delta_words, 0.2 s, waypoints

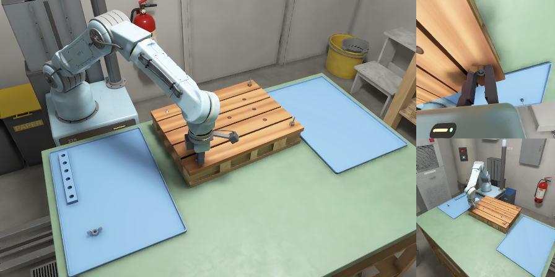R -19 729 674, 0 100 1, 24 1 -97, 16. Base. Camera 821, 0 69 72, 100 0 0

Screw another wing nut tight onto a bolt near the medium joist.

R right 1 down 1 cw 1 open 13 B500500500
